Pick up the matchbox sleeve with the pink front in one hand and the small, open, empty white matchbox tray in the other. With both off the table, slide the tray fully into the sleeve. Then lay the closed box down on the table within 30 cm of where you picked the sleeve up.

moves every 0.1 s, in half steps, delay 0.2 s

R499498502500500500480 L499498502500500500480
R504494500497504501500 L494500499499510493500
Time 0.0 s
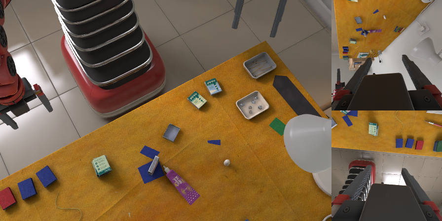C567 R424709333500600500414500449080e414646381 L557678375482565426590481461080e556657468

R514488494496512500500 L483504494496524482500
R523484489493520501500e513500496 L471508490490542470500
R530480484491526500500e517500493 L463510485488554462500
R534478481488530501500e521500495 L455512482485566454500
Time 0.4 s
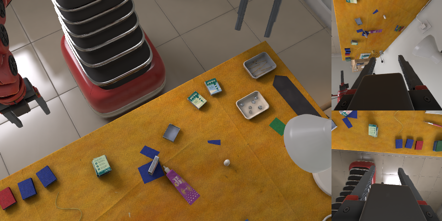C567 R425708333500600499412499452060e415646381 L556678375480565427586476455060e556657467

R538476479487532500500e526498493 L450514479483574449500
R540474478487534500500e530498493 L448518478483580444500
R543472477487536500500e538496492 L446520479482582442500
R545470473484540501500e548494493 L446518479482584442500
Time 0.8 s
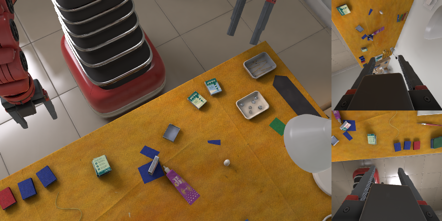C567 R431705329498600492405496469060e418646380 L549681371469566431551451430060e554659460

R550468472484542501500e557492493 L446518477481584441500
R553466471482544500500 L447518480482584442500
R553464471482544500500 L449522481482584442500
R551464470481546502500 L449522481482584442500
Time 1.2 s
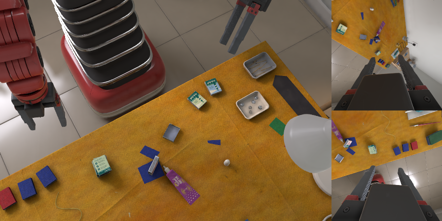C567 R438701325496599486401494488060e423645380 L541684368462570439505436423060e552658453

R550466472483546503500 L450520479482584439500
R553464471483546503500 L452520480482584439500
R553464471483544503500 L451520477482584439500
R549466473483544503500e603470505 L451520477482586442500
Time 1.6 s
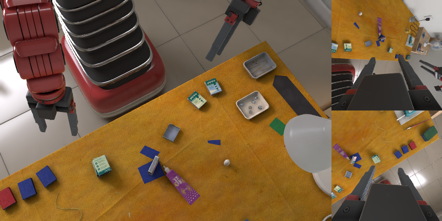C567 R446696320491597478401493514060e434643379 L533688365460577450452436440060e547656443

R548466473481542502500e605462509 L452522480482586442500
R546468476484540501500e601454509 L454520481482584442500
R544470480484538501500e597450507 L454520479482584439500
R539470481486534502500e587446501 L458518477482580442500
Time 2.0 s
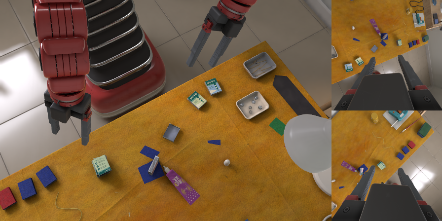C567 R454691315484595473408495538060e450638379 L526692361465584459415453478060e540653434

R538472483486532502500e576448500 L460516477482576446500
R535474484487528503500 L465514480486568453500
R530476486487526503500 L469512482486560457500
R524478488490520502500 L475508487489544468500
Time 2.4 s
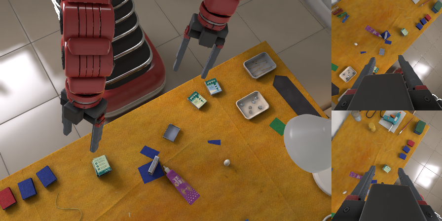C567 R460687311478593470417498555060e463630380 L520695357475590464404482521060e530652427

R513486493 L484504492495528479500
R503494499497506501500 L492500498498512490500
hold
hold
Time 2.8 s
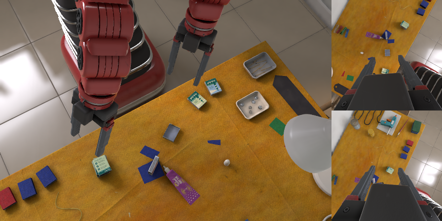C567 R464684309474591469423500564060e470625379 L516697355482592465410499544060e524653425

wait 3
R499496506 L500496504
hold
hold
L498496504
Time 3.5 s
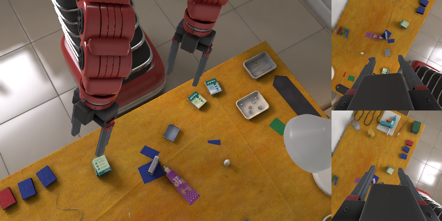C567 R464684309474591468423500564060e470626379 L516697355482592465411500545060e523652424

R498498504
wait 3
R498500504 L499500502
R498506504e502506496 L499506502e499506497
R498516504e502516496 L499516502e499518497
R501528503e504526497 L499528502e501530498
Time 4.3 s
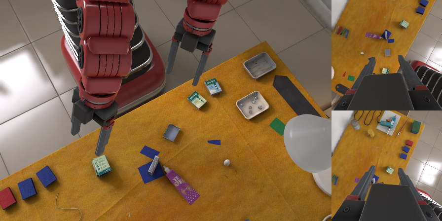C567 R464684309474591468423500564060e470626379 L516696355482592465411500545060e523653425

R501540503e504538497 L499540502e501542498
R501550503e502546496 L501550503e499548502
R498562504e502556496 L501560503e499558502
R498564504e502562496 L498564504e499562502
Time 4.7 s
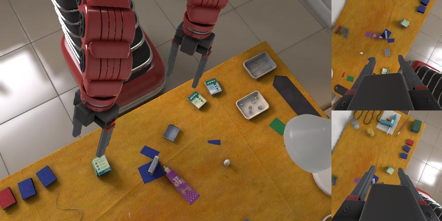C567 R464689309474591468423500564060e470632379 L516701355482592465411500545060e523659425

R498564504e502562496 L498564504e498564499
R498562504e502562496 L498562504e498564499
R498560504e502560496 L499560502e499562497
R498556504e502556496 L499554502e499558497
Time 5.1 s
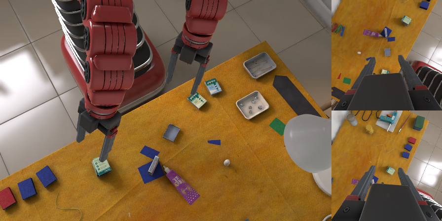C567 R464698309474591468423500564060e470639380 L516710355482592465411500545060e523666425

R498552504e502552496 L499552502e499552497
R499548502e502548496 L499548502e501550498
R499552502e502552496 L499552502e500552500
R499556502e502556496 L499556502e501558498
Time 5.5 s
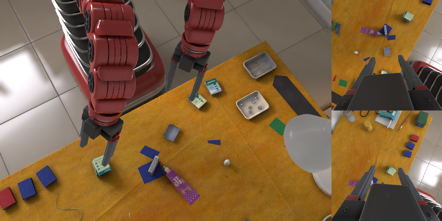C567 R464709309474591468423500564060e470651380 L516721355482592465411500545060e523677425

R498560504e502560496 L499560502e498560499
R498560504e502560496 L499560502e499562497
R498554504e502554496 L499554502e498556499
R498554504e502554496 L501554503e500554500
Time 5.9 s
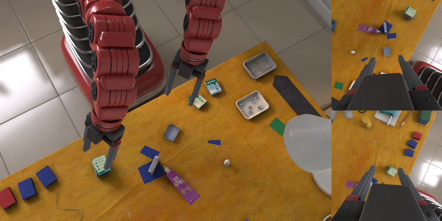C567 R464718309474591468423500564060e470660379 L516730355482592465411500545060e523687425

R499552502e502552496 L501552503e501554498
R499558502e502558496 L499558502e500560500
R499558502e502558496 L499558502e499560497
R498562504e501560498 L499562502e498562499
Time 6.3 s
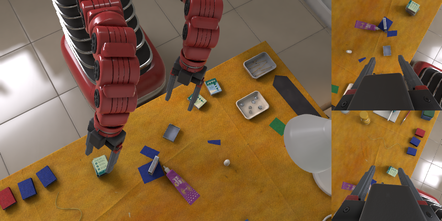C567 R463725309474591468423500564060e470667379 L516738355482592465410500545060e523693425

R498560504e501560498 L499560502e498562499
R500560504e501562498 L499560502e498564499
R501560503e502562496 L499558502e499564497
R501560503e502562496 L499560502e499564497
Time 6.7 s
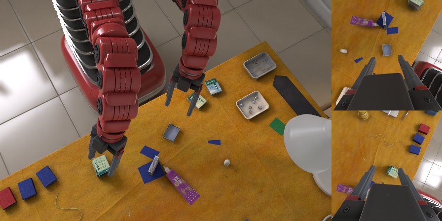C567 R463735309474591468423500564060e470676379 L516748355482592465411500545060e523703425

R499558502e502556496 L499556502e500558500
R499550502e502550496 L499550502e500550500
R496544503e502548496 L499544502e503548499
R498538504e501544498 L499538502e501544498
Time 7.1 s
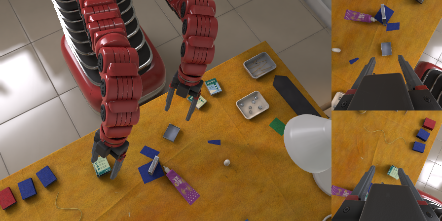C567 R464746309474591468423500564060e470688379 L516758355482592465411500545060e523715425

R499532502e502536496 L499532502e500540496
R499522502 L499520502
L499510502
hold
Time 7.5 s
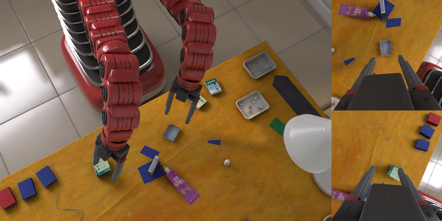C567 R464752309474591468423500564060e470694379 L516765355482592465411500545060e523721424

hold
L498516495498500499489
L496534487498502499500
L493546483
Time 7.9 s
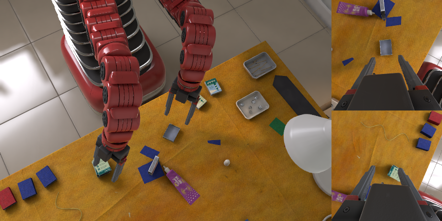C567 R463753309474591468423500564060e470695379 L516766355482592465411500545060e523722424

L490548484
L491542487
L493534487
L495522493
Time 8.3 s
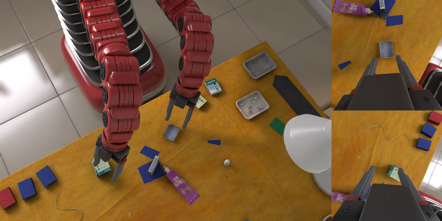C567 R463753309474591468423500564060e470695379 L515772353482592465411500546049e521724423

hold
hold
hold
hold
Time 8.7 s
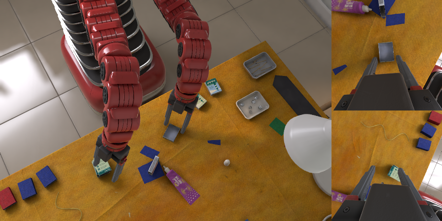C567 R464753309474591468423500564060e470695379 L514776351482592464411500546049e519726423

L501498503500500500497
hold
hold
L499498502500500500497
hold
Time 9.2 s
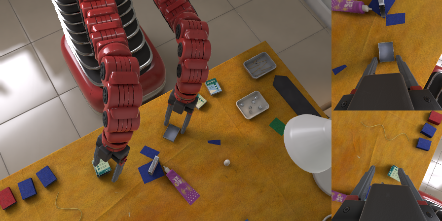C567 R463753309474591468423500564060e470695379 L514776351482592464411500546046e519726423

L499498502500500500497
hold
L499498502500500500497
hold
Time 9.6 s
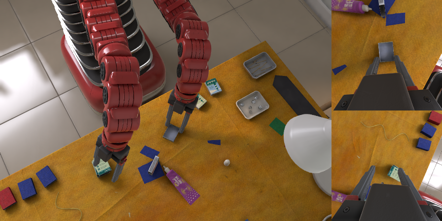C567 R463753309474591468423500564060e470695379 L514776351482592464411500546040e519726423

L499498502500500500497
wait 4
R522496514500496500500 L498470513
R546496523500490500500 L502444523498500499500
R573494537500486500500e545496536 L523422534492504494500e537474530
